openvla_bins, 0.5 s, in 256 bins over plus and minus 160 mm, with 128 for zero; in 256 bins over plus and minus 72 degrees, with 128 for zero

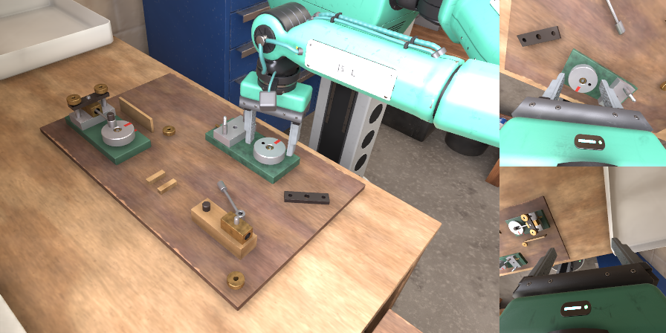R -422 -406 767, -5 74 67, -68 -51 52, 110. L 38 -45 730, -5 74 67, -92 -29 25, 69. Camera 518, 5 -74 -67

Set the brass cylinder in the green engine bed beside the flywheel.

128 128 128 128 128 128 255 109 155 62 127 139 139 138
